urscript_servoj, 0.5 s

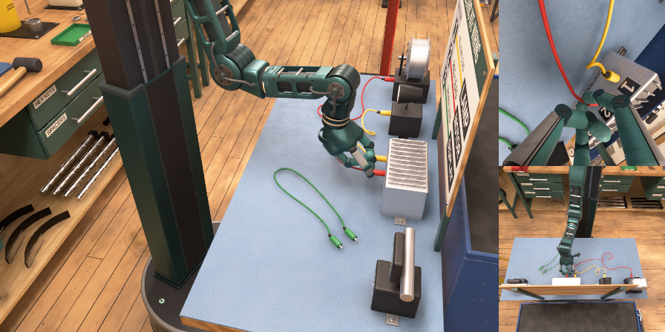R joints -5 11 89 -1 -105 -12, 514 50 49, 55 16 -82, 78 23 58, 17, tips 0 29 104, 9 5 149, -9 5 149. Torso joints 821. Base. Camera 771 -784 779, -45 63 -64, 84 54 -6
servoj([-0.0827, 0.1936, 1.5515, -0.0206, -1.8279, -0.2102])
rq_move(226)
set_thumb([0.000, 0.029, 0.104])
set_index([0.009, 0.005, 0.149])
set_middle([-0.009, 0.005, 0.149])
set_torso([0.821])
set_base([0.000, 0.000, 0.0000])

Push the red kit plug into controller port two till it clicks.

servoj([-0.0837, 0.1967, 1.5482, -0.0203, -1.8241, -0.2123])
rq_move(195)
set_thumb([0.000, 0.029, 0.105])
set_index([0.021, 0.012, 0.148])
set_middle([-0.021, 0.012, 0.147])
